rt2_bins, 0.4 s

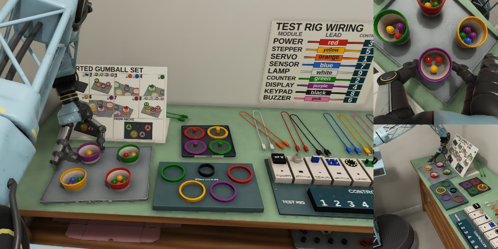R 719 175 50, -37 -33 -87, -71 70 3, 69, tips 0 -49 176, 30 115 165, 0 44 178, -30 115 165. Camera -47 -240 679, 84 7 -54, 9 -100 1

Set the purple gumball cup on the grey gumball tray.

0 123 128 138 166 92 118 164 128 129 128 128 125 130 128 127 128 128 125 130
